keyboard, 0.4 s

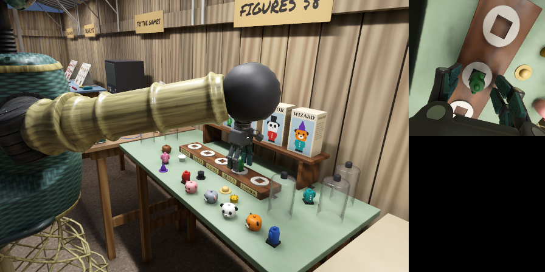R 150 442 979, 0 100 1, -73 1 -68, 72. Base. Camera 505, 1 32 95, 100 -2 0

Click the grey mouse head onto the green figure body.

> a5 r28 s9 q2
